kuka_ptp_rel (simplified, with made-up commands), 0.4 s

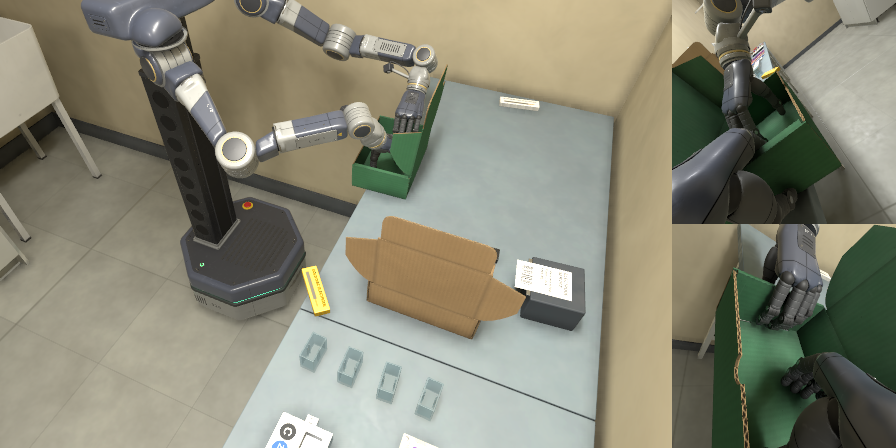R joints 21 66 -69 63 71 -61 -23, 611 -35 897, 1 -1 -100, 56 83 -1, 71, tips 15 4 124, 21 91 125, 4 90 125, -12 89 122, -28 91 108. L joints 21 62 -45 41 89 -85 -82, 602 110 898, 0 -24 -97, -4 97 -24, 4, tips 16 -40 122, 21 -58 123, 4 -59 123, -12 -60 121, -27 -69 109. Torso joints 576. Base. Camera 881 -1021 1783, -26 61 -74, 92 40 0

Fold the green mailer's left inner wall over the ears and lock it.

R: PTP_REL {A1 -0.19, A2 0.07, A3 0.10, A4 -0.48, A5 0.19, A6 0.02, A7 -0.30}
R: GRIP(71.3)
R: SET_index({index_x -0.7, index_y -1.3, index_z 0.3})
L: PTP_REL {A1 -2.93, A2 4.50, A3 -8.44, A4 2.07, A5 -7.72, A6 1.06, A7 9.23}
L: GRIP(0.0)
L: SET_thumb({thumb_x -1.0, thumb_y -0.2, thumb_z 0.4})
L: SET_index({index_x 0.3, index_y 1.0, index_z -0.3})
L: SET_ring({ring_x -0.2, ring_y 2.3, ring_z -0.4})
